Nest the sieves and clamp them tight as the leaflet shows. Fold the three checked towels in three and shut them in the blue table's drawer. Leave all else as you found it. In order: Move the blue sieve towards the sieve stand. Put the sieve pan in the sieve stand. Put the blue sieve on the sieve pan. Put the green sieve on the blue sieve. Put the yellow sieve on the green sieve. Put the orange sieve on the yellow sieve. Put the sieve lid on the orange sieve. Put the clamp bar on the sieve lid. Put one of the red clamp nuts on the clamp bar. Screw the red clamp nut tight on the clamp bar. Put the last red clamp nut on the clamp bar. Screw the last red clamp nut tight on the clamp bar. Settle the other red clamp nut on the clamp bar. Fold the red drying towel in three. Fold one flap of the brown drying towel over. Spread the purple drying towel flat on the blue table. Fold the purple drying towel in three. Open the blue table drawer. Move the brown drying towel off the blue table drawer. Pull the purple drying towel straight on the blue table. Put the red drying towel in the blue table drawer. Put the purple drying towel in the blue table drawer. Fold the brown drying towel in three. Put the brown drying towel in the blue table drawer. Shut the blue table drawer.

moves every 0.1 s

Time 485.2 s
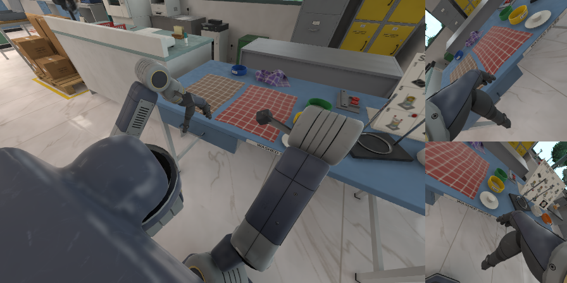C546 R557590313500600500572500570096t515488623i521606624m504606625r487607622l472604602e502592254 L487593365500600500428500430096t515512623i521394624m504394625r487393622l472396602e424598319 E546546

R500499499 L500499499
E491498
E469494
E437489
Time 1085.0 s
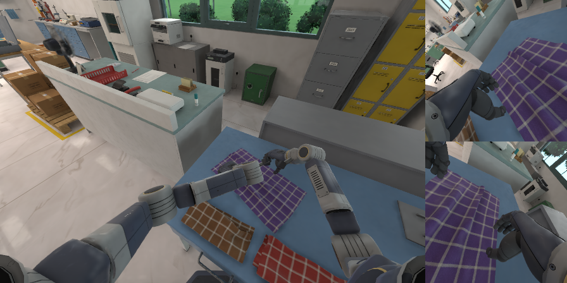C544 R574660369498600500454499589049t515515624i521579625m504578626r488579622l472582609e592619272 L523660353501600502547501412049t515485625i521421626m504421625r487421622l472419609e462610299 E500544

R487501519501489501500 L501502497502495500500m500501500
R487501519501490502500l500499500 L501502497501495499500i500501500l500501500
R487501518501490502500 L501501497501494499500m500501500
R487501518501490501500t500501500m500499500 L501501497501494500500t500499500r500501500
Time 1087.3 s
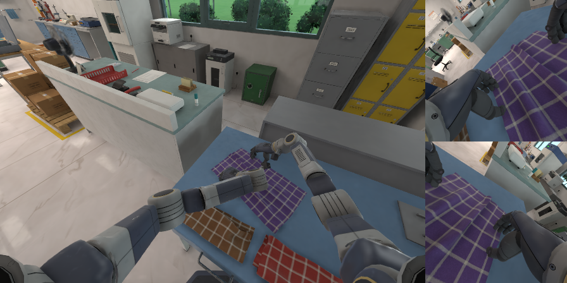C544 R563667386494600500429496570046t515516624i521577625m504577625r488579622l472580609e584608294 L525668352501600505560504420046t515484625i521423626m504422625r487422622l472420609e468611296 E500544

R500500499 L500501500
R500502499501500499500 L501502501
R500503499 L500503501
R499503499 L499504500
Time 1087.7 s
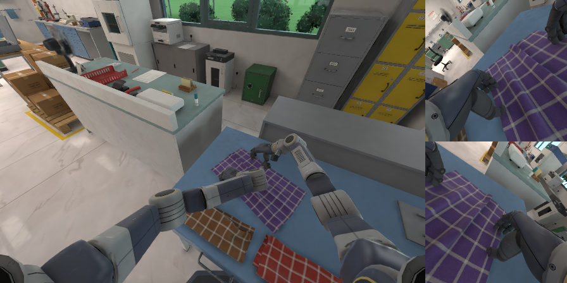C544 R563669386495600500429496570046t515516624i521577625m504577625r488579622l472580609e584608294 L525669352501600505560504420046t515484625i521423626m504422625r487422622l472420609e469610296 E500544

R499503499 L499504499
R499503499 L499503499
R499503499 L499504499
R499504498 L499505499
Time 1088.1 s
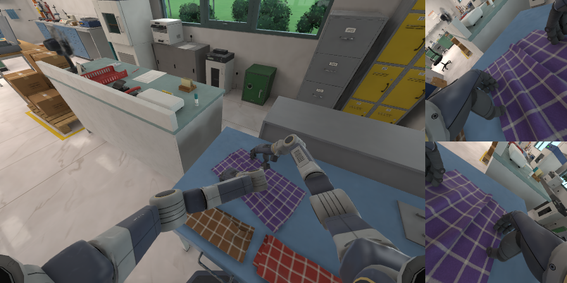C544 R563670387495600501429496570046t515516624i521577625m504577625r488579622l472580609e583608295 L526670353501600505560504420046t514483624i521423626m504422625r487422622l472420609e470611296 E500544

Lt501501500
hold
R499504499t500502500i500498500m500498500r500497500l500497500 L498505499t501499500i500502500m500503500r500502500l500503500
Rt500506500i500497500r500493500l500493500 Lt501495500i500503500m500501500r500506500l500506500
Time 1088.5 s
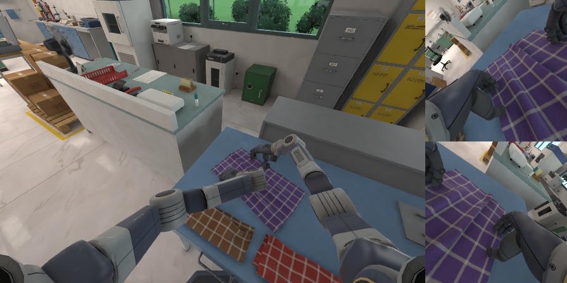C544 R563670387495600500429496570046t515516624i521577625m504576625r488578622l472579609e583607295 L526670353501600505560503420045t514483624i521423626m504423625r487422622l472421609e470611296 E500544

Rt500503500i500498500r500498500l500498500 Lt501498500i500502500m500502500r500502500l500502500
Rt500507499i500496499m500498499r500495500l500495500 Lt501493499i500504499r500505500l500504500
Rt501515498i500492499m500495499r500496500 Lt501498500i500502500m500503500r500501500l500501500
Rt502524495i500488498m500493499 Lt501495500i500504500m500501500r500504500l500504500
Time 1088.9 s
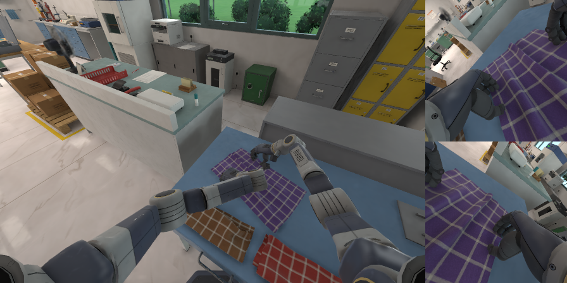C544 R563670387495600500429496570034t515523623i521571625m504573625r488571622l472573609e583607296 L526670353501600505560503420039t515480624i521427625m504425625r487428622l472426609e470611296 E500544

Rt502527492i500486497m500491498r500497500l500497500 Lt502484497i500509498m500504499r500503500
Ri500489497m500491498r500494500l500494500 Lt503470492i500516496m500508498r500504500l501504500
R500501498t500505499i500495499m500494500r500493500l500493500 L498504499501500502500t504466488i500518495m500511497r500504500l501504500
R500500498500500501500t499496503i500498501r500494500l501494500 Li500513496m500509498r500505500l500505500
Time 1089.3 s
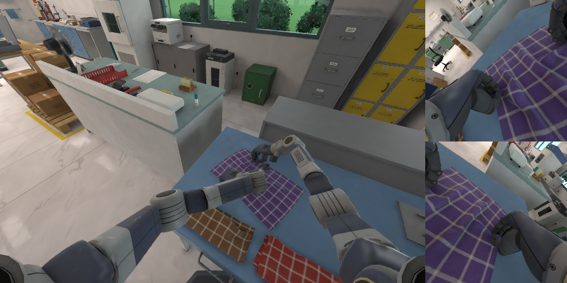C544 R563671387495600501429496570000t517545618i521560623m504562623r488564622l472566609e583608294 L525671353500600506560505420001t517454618i521441622m504435622r488433622l473431609e470611296 E500544

Rt499494504i500499501r500496500l501496500 Lt501490496i499509498m500507500r500506500l500506500
R500501497501500500500t499494503m500500501r500496499l500496500 Lt500493498i499508498r500505500l500505500
R500501498m500499502r500496499l500496500 L499501498501500500500t500495499i499508499r500505500l500505500
R500501498500500500500t499488504i500505502m500503503r500503500l500504500 Lt500496499m500503500r500504500l500504500
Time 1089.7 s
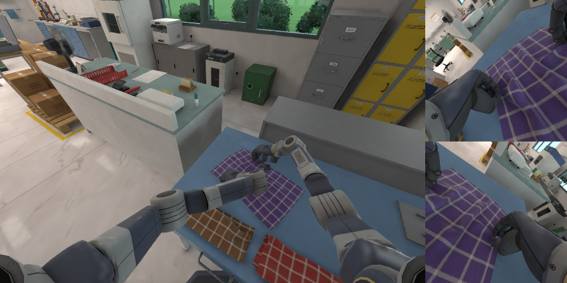C544 R563671387494600502429494570005t516539622i521559624m504560624r488559621l472561609e583608294 L525671353499600507560506420000t517455619i520441624m504439623r487440622l472438609e471611296 E500544

R500501498500500501500t499491503i500503502m500501502r500502500l500503500 Li500508498r500504500l500504500
Rt500500501i500500501m500501500r500498500l500498500 L499502498500500501500i500508498m500503500
R500503498500500501500t501511497i500493498m500497499 L500502498501500501500t501491497i500510497m500503500r500502500l500502500
R499503498501500501500t502520492i499488496m500494498l500496500 Lt502484493i499514495m501506499
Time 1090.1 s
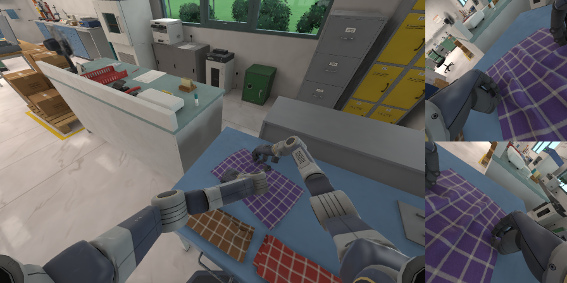C544 R564671387492600502429493570001t516543622i521558624m504560624r488558621l472560610e583608294 L525671353498600508560508421000t517456620i521442624m504441624r487443622l472441609e471611296 E500544

Rt503524489i499486495m500493498r500498500 L499502499501499501500t502480491i499516494m501507498r500502500l500502500
R499501498501500501500t503526486i499485494m500493498l500498500 Lt503477488i499519492m500508497r500502500
R500501498501500501500t504527485i500484493m500492497r500498500 L499502498501500501500r500502500l500502500
R500501498502500502500t504528485i500483493r500498500l500498500 L499503498502500501500t503476487i500521492m500508497r500502500l500502500
